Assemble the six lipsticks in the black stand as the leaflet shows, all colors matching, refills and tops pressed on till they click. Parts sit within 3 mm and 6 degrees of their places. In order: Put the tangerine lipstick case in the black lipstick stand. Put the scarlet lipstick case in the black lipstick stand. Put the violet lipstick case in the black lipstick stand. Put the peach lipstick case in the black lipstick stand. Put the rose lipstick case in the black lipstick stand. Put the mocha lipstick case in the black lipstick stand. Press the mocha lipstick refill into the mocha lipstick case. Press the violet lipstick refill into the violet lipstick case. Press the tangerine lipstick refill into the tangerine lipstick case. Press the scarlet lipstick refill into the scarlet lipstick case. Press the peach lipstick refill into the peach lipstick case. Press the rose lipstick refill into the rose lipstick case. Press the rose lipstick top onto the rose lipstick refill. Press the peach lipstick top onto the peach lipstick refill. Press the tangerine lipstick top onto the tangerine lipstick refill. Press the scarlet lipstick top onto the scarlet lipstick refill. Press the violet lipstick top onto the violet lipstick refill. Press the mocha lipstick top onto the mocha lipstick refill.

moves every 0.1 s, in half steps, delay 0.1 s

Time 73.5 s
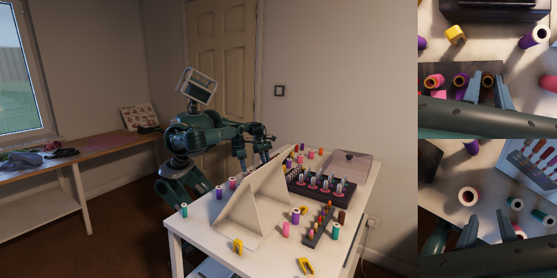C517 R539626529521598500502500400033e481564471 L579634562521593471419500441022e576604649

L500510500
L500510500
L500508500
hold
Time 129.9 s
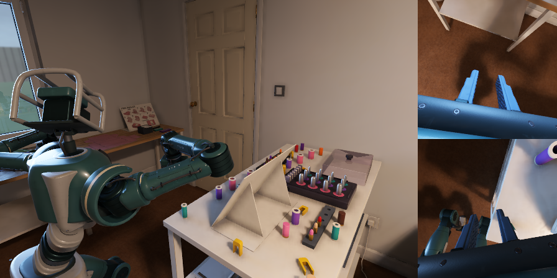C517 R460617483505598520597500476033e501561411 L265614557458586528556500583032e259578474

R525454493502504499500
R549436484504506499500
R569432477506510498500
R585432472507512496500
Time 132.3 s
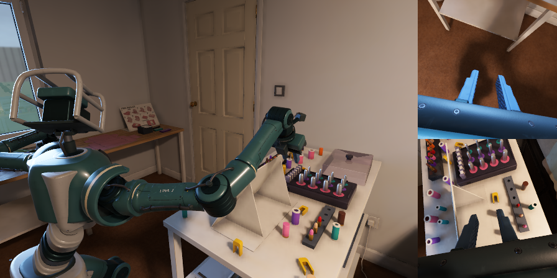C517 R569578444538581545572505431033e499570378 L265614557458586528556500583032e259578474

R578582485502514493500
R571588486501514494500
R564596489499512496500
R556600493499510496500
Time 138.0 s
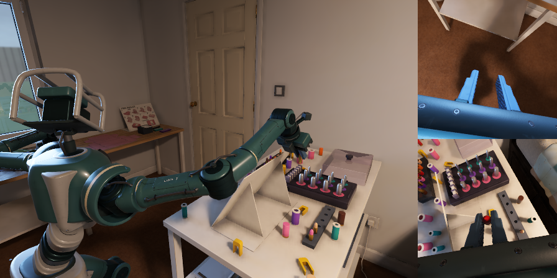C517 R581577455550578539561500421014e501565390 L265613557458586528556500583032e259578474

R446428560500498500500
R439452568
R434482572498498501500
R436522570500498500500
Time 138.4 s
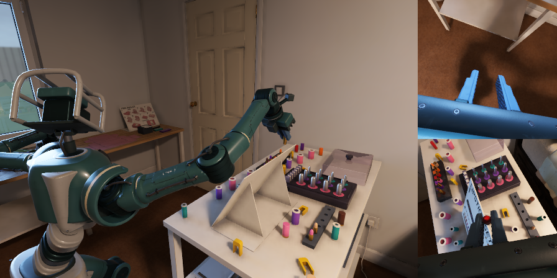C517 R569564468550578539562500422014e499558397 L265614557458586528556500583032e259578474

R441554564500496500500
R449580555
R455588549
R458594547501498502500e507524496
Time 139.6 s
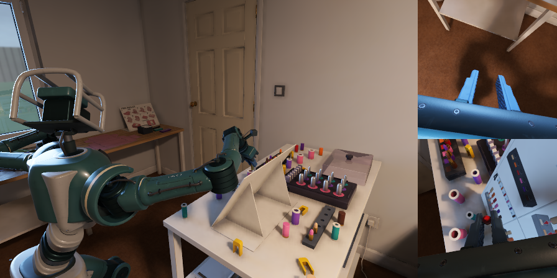C517 R546604494549577541564500423014e503568400 L265614557458586528556500583032e259578474

hold
hold
hold
R502498499
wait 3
B501501500
B503505500
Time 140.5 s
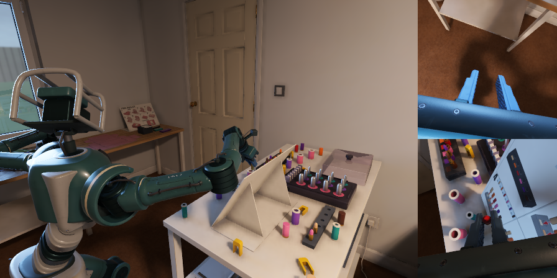C517 R546604494548577541564500423014e503568400 L265613557458586528556500583032e259578474

B505511501
B508516502
B511521502
B514526502
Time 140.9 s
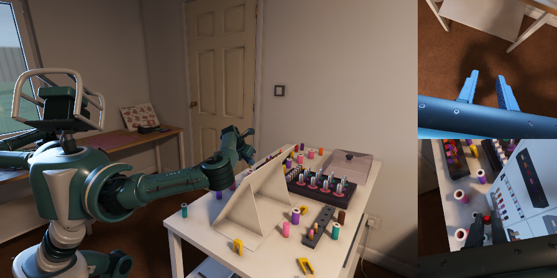C517 R543604500548577541565500424014e501568404 L262613561458586528555500583032e257578477

B516530503
B517533503
B518535503
B519537503
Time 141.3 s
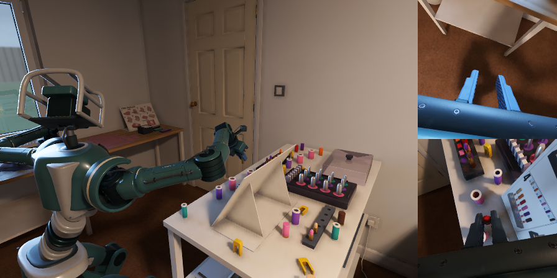C517 R536604514548577541565500424014e495568417 L255613574458586528555500584032e251578489

B520538504
B520537504
B519536503
B518534503
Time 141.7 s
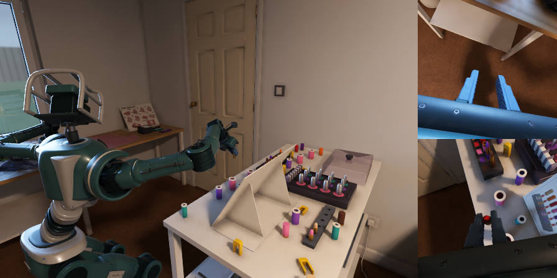C517 R528604532548577542566500425014e488568435 L246614589458586527554500584032e243578504

B516532503
B515528503
B513524502
B510519501
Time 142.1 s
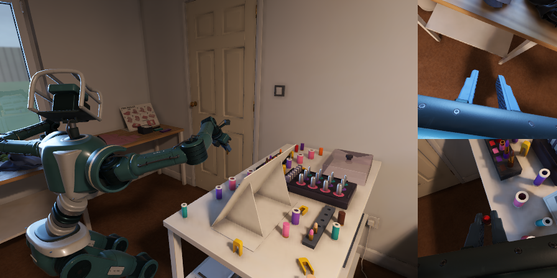C517 R521604547547577542567500425014e482568450 L238614601458586527553500585032e236578516

B507515501
B504509501
B503503501
B508497503
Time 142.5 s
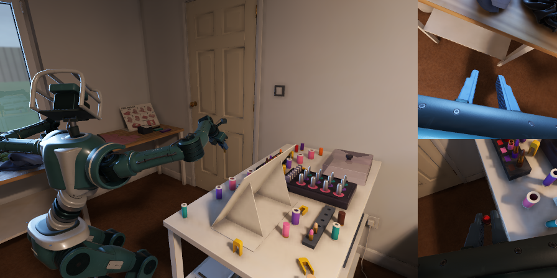C517 R518604553547577542567500426014e478568457 L235614606457586527553500585032e232578523

B519492507
B532488513
R503504503 B543484518
B552481521
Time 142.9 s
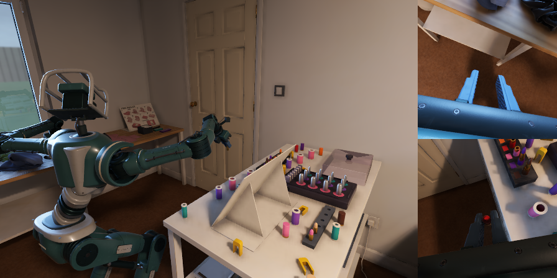C517 R524604562546577544569500427014e485568463 L240614608457586526551500586032e238578524

B558478523
B561478524
B560478524
B556479522
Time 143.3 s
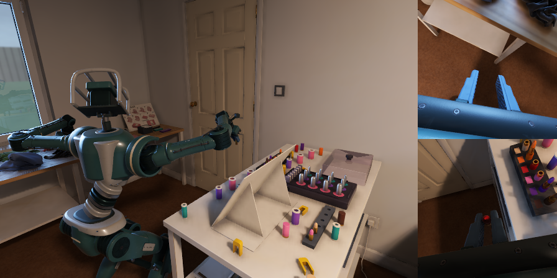C517 R538604586543578546573500432014e507568487 L252613615455586523546500589032e256578531

B549481520
B540485516
B528489512
B516494507
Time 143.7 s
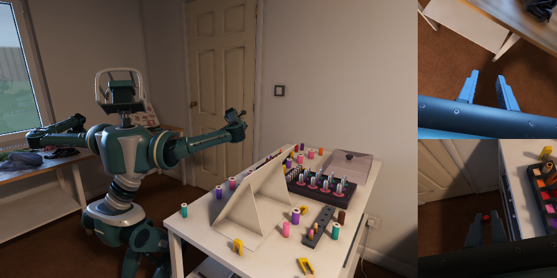C517 R552604611540578549577500436014e525568509 L264613622454586520540500592032e272578538

hold
hold
hold
hold
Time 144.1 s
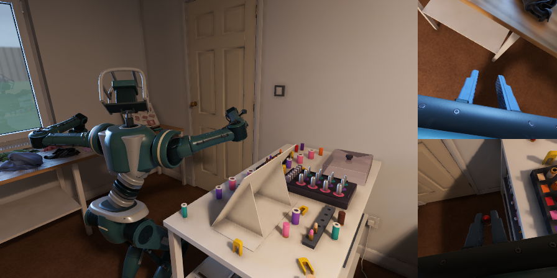C517 R552604614540577549578500437014e528568513 L265614623454586520539500592032e275578540

hold
hold
R520504489
R544508477
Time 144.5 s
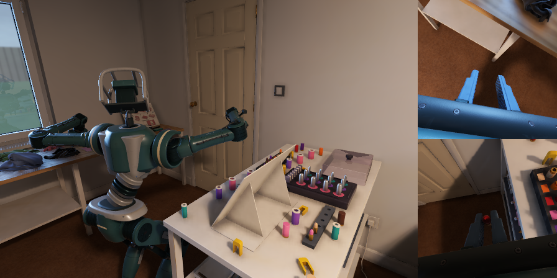C517 R553604614540577549578500437014e528568513 L265614623454586520539500592032e275578540

R566514464
R581516457
R590518452
R592518451
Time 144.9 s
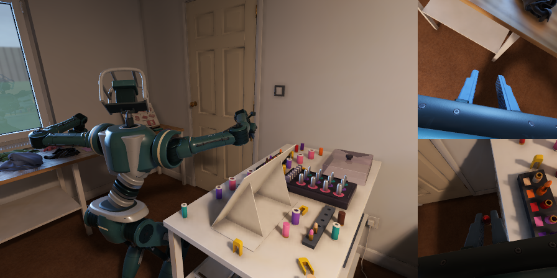C517 R567607606540578549578500437014e529571508 L265614623454586520539500592032e275578540

R592516451
R592518451
R590522452e501508492
R587528455e501506502
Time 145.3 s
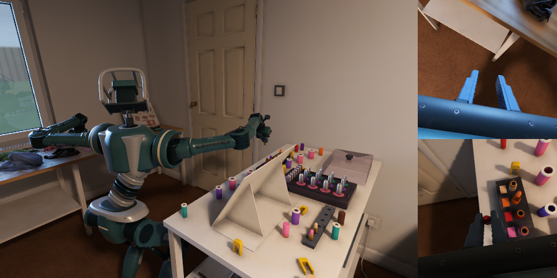C517 R586611596539578549578500437014e530575504 L265613623454586520539500592032e275578540

R576536461
R560548469
R535550482
R515542493
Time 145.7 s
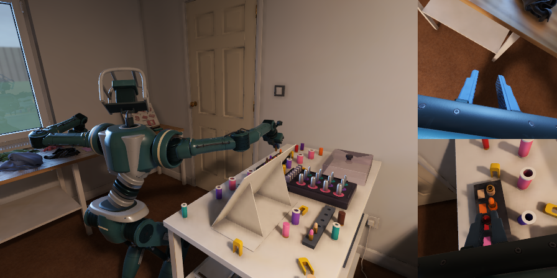C517 R601619588540578549578500437014e530577505 L265613623454586520539500592032e275578540

R503524497
hold
hold
R500500500
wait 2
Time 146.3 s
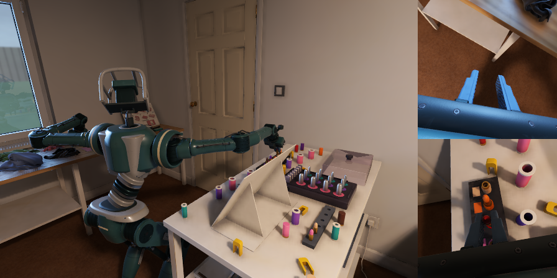C517 R602624587540578549578500437014e530579505 L265613623454586520539500592032e275578540

R498500501
hold
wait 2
R502502499
R502506499
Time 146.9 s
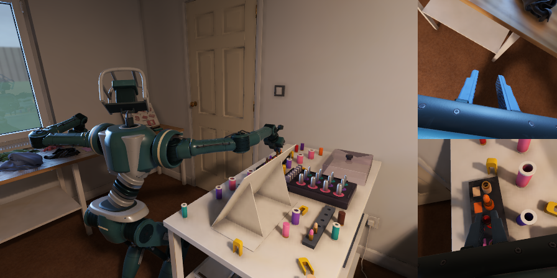C517 R602624588540578549578500437014e530579505 L265613623454586520539500592032e275578540

R502508499
R502510499
R502510499
R500512500
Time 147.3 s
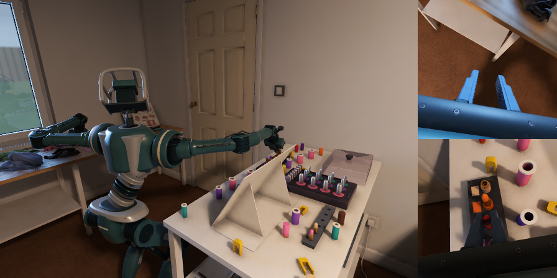C517 R602626587540578549578500437014e531580505 L265613623454586520539500592032e275578540

R500512500
R498512501
R500510500
R500510500
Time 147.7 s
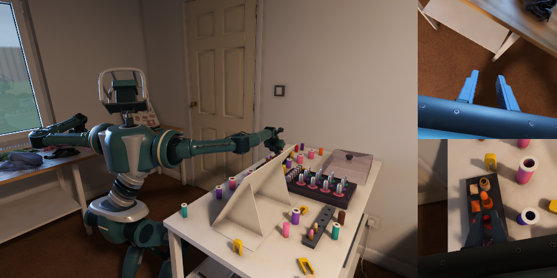C517 R602628587540578549578500437014e531581505 L265613623454586520539500592032e275578540

R500510500
R500512500
R500512500
R500512500
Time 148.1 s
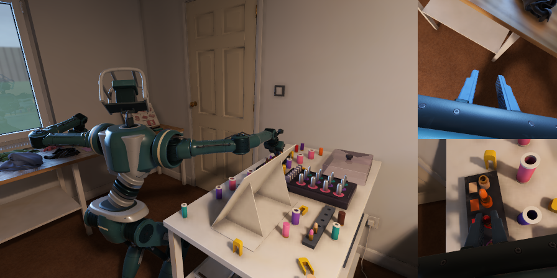C517 R602630587540578549578500437014e531582505 L265613623454586520539500592032e275578540

R500514500
R500520500
R500524500
R500528500
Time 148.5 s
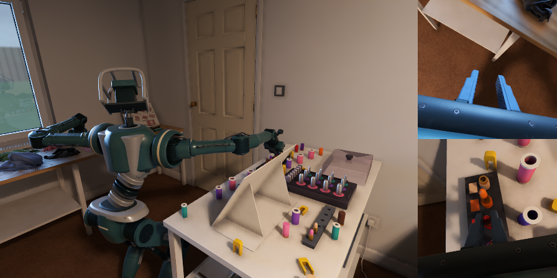C517 R602630587541577550578500437014e531582505 L265614623454586520539500592032e275578540

R500528500
R501504502498500501500
R500504500
hold
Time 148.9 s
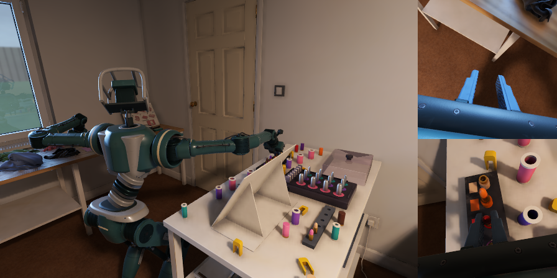C517 R602630587540577550578500437014e531582504 L265614623454586520539500592032e275578540

hold
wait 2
R499506498498498501519
hold
R499504498498500501500
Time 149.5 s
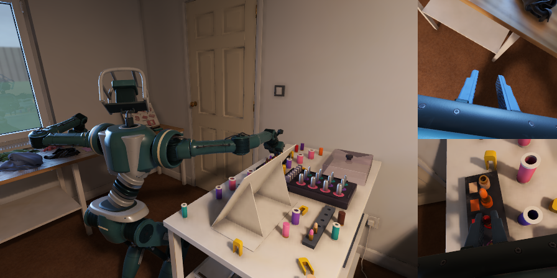C517 R602630587540577550578500437014e531582505 L265614623454586520539500592032e275578540

hold
hold
hold
R501494502
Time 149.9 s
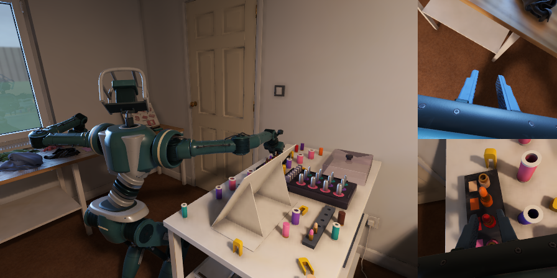C517 R602631587540578549578500437033e531582505 L265613623454586520539500592032e275578540

R501478502
R500458500
R500436497
R502418499
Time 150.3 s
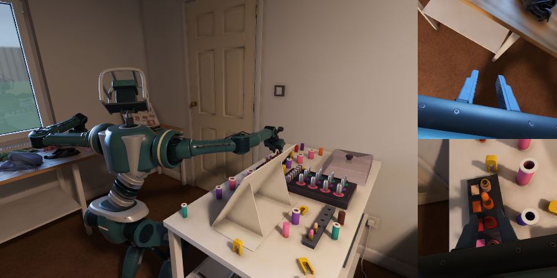C517 R602625587540577549578500437033e531581505 L265613623454586520539500592032e275578540

R501402502
R498396501
R500392500
R500394500
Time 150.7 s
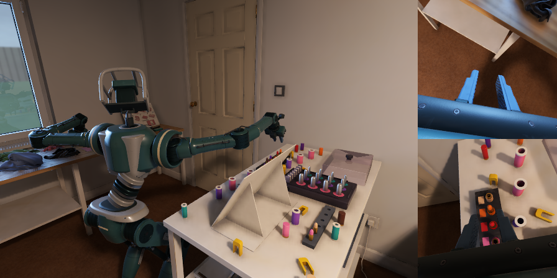C517 R602604587540577549578500437033e530575506 L265613623454586520539500592032e275578540

R500400500
R500412500
R500432500
R501456502
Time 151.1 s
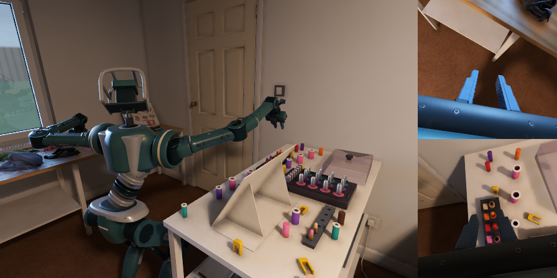C517 R602584587539577549578500437033e528567512 L265613623454586520539500592032e275578540

R501478502
hold
hold
hold
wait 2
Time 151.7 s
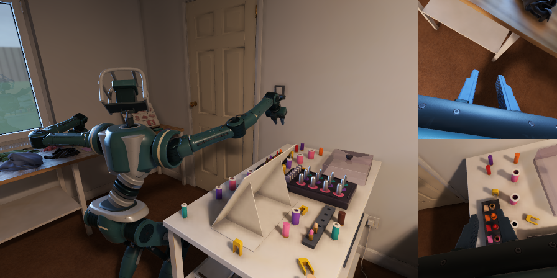C517 R602580587540578549578500437033e527564515 L265613623454586520539500592032e275578540

B496503500
B488509500
B478517499
B469524499
B462529499
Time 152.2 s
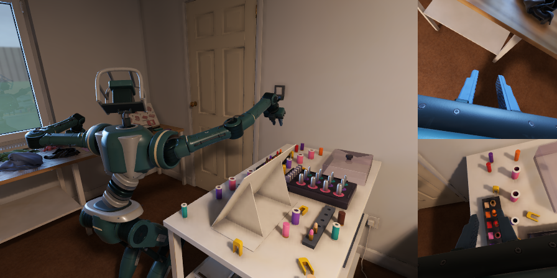C517 R597581585540578549578500437033e522564513 L260613621454586520539500592032e270578537

B457532499
B455534499
B457533499
B462530500
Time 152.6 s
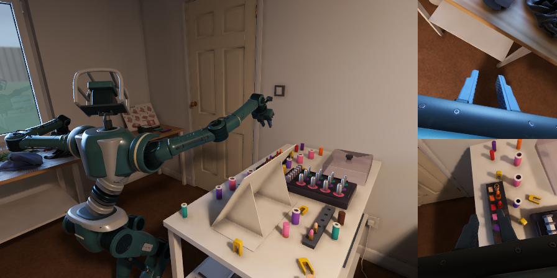C517 R578580575540577549578500437033e502564503 L241613611454586520539500592032e250578528

B468525500
B475518500
B485511499
B494503499
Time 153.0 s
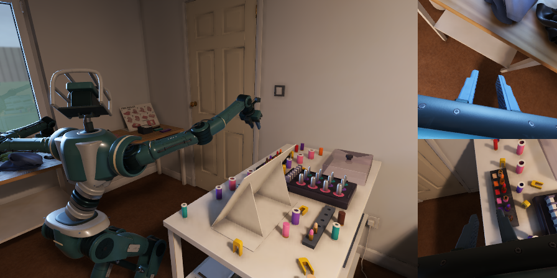C517 R561580567540577549578500437033e486564495 L224614604454586520539500592032e234578521

B496496499
B490488498
B482481497
B476475495
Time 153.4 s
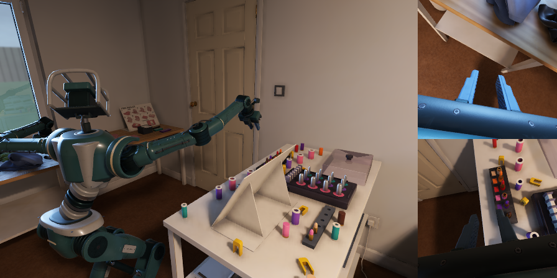C517 R561580563540578549577500437033e486564491 L225614601454586520540500592032e234578518

B472471494
B468468493
B466466493
B466466493
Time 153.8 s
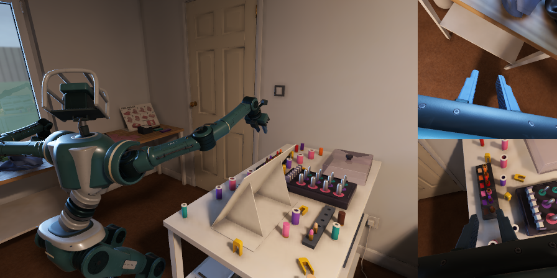C517 R568580544541578548576500435033e491564473 L232614588454586521541500591032e239578504

B468467494
B470469494
R500500500 B475473495
B480479495
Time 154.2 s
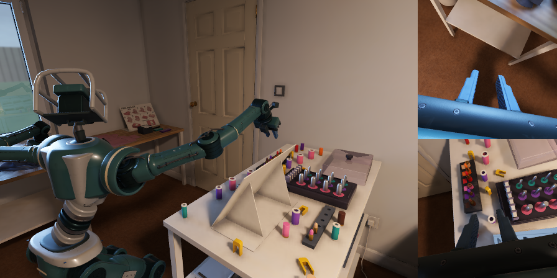C517 R575580521542577547575500434033e497564452 L240613571455586522543500590032e246578488

B486486497
B493493498
hold
hold
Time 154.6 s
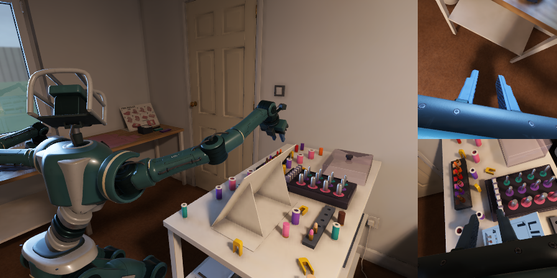C517 R578580510542577547574500433033e499564442 L243613563455586523544500590032e249578480

hold
hold
hold
R500498497
R500484484498500501500
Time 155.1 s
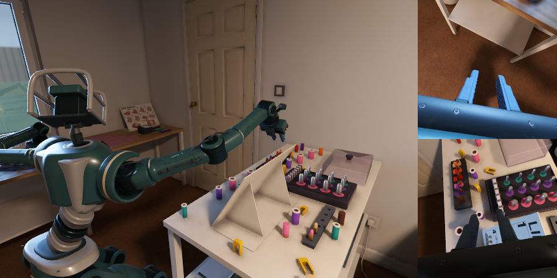C517 R578580510542578547574500433033e499564442 L243613564455586522544500590032e249578481

R501470463497500503500
R501464435497500505500
R502470411494500508500
R503478397493500511500
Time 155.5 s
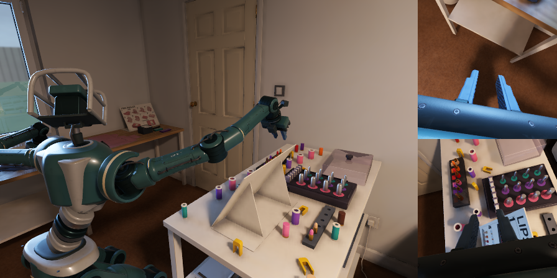C517 R578575503541579546574500433033e499562440 L243614564455586522544500590032e249578480

R502482395493502511500
R500486392495502509500
R500488392495502507500
R500492392498502507500
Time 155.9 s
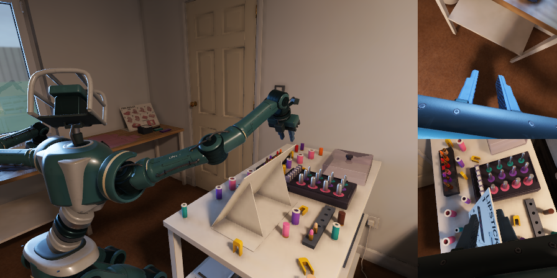C517 R578571481535584542574503432033e498560431 L243614564455586522544500590032e249578480

R500498392
R501506393504500502500
R501516396510500500500
R503530399515502496500
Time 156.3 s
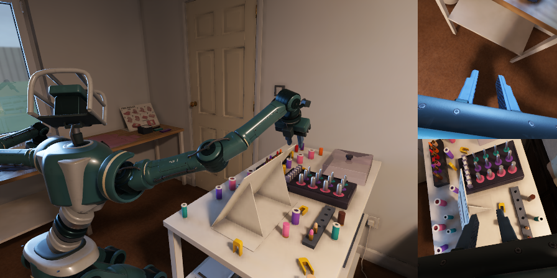C517 R578571458533585542573506432033e498563420 L243614564455586522544500590032e249578480

R503542405518502493500
R504554414518502490500
R508562421520502489500
R512572433517504489500
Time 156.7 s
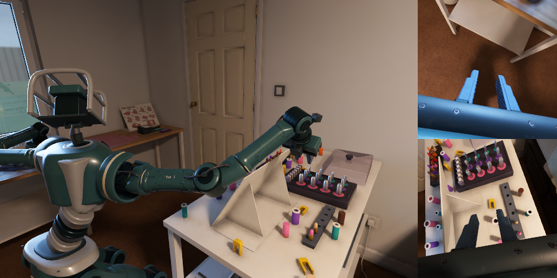C517 R578579438537577551573510432033e495576403 L243613564455586522544500590032e249578480

R517582442514506489500
R524594460506508492500e475558466
R529600476498512494500e486544480
R535600495487516497500
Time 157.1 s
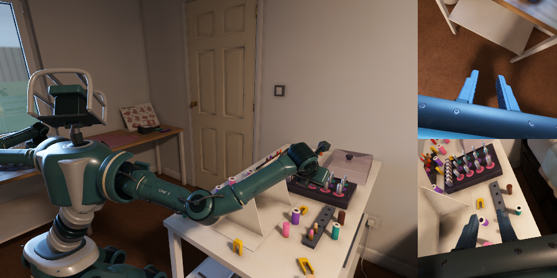C517 R582596426545569557571511430033e490590392 L243613564455586522544500590032e249578480

R535600502483518501500
R532596510480516504500
R527586514483514504500
R517568512488510504500
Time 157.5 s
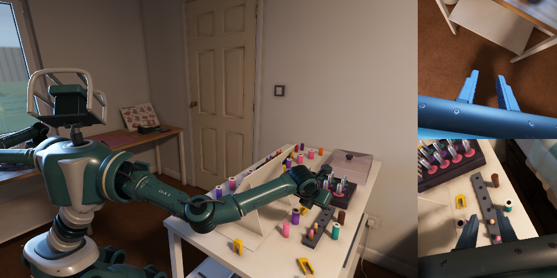C517 R588615426550573546563505423033e489593392 L243614564455586522544500590032e249577480

R508550504
R503526500
hold
hold
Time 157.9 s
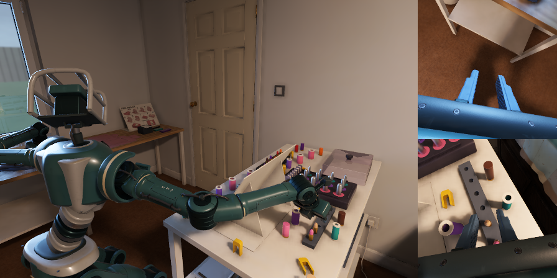C517 R591628427551578537559500419033e490591393 L244613564455586522544500590032e249577480

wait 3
R500500503
R501500504
hold
hold
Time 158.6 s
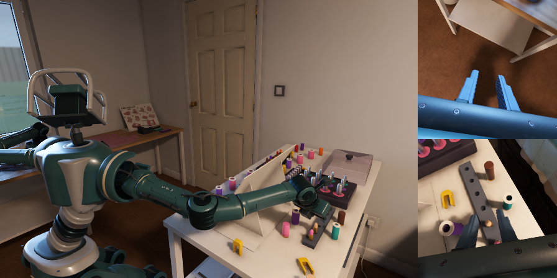C517 R591628428551578537559500419033e490591393 L243613564455586522544500590032e249577480

hold
R496506501
R491512502
R494516502e493516495
R498520501
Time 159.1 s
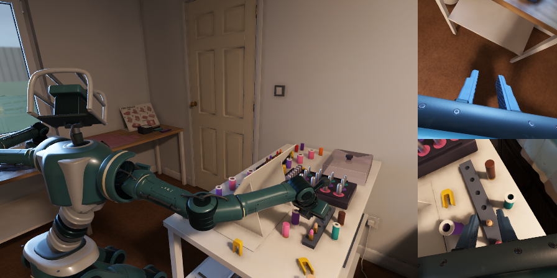C517 R590629428551578537559500419033e489592392 L243614564455586522544500590032e249577480

R500528500
R500536497
R502536499
R500530500499500498500
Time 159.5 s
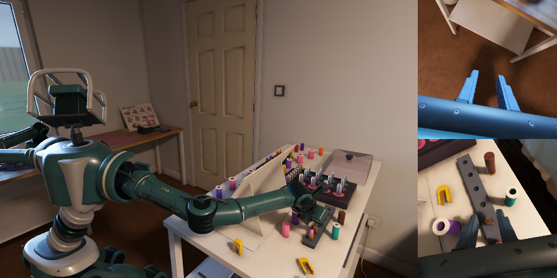C517 R590635428551578537559500419033e489594392 L243613564455586522544500590032e249577480

R500520500
R500514500
hold
hold
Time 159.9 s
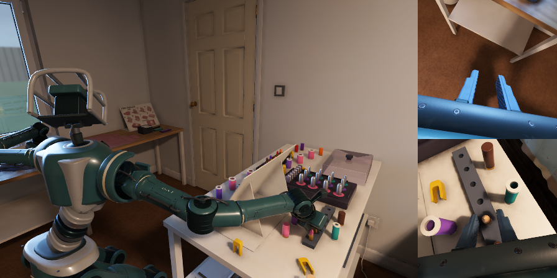C517 R590640428551578537559500419033e489594392 L243613564455586522544500590032e249577480

R500500500
hold
R500500500500500500474
hold
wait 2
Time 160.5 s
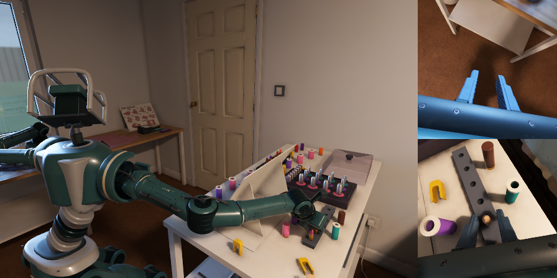C517 R590640428551578537559500419032e489594392 L243613564455586522544500590032e249577480

hold
hold
hold
hold
R500496500
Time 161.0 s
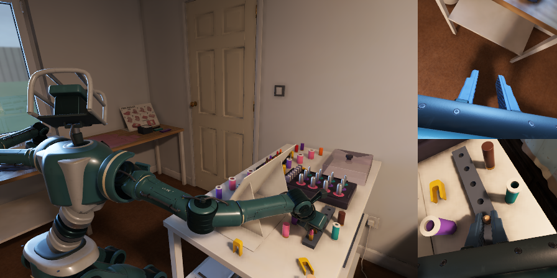C517 R590640428551578537559500419014e489594392 L243613564455586522544500590032e249577480

R498474501
R498446504
R495418509504500499500
R491400515507498499500
